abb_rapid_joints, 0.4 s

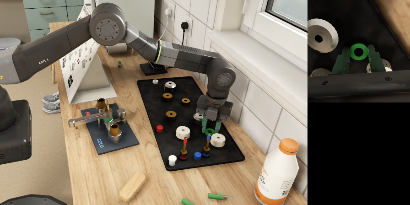R joints 13 75 29 0 77 -62, 768 -234 17, 0 0 -100, 75 -66 0, 32. Torso joints 542. Base. Camera 299 -918 670, 29 78 -56, 95 -32 4
MoveAbsJ [13.3,74.6,28.7,0.0,76.6,-61.9], vmax, fine, tool0;
g_MoveTo 31.8;
Set_torso [541.6];
Set_base [0.0,0.0,0.0];

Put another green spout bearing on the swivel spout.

MoveAbsJ [13.3,73.3,29.2,0.0,77.5,-61.9], vmax, fine, tool0;
g_MoveTo 0.0;
Set_base [0.1,0.1,0.0];
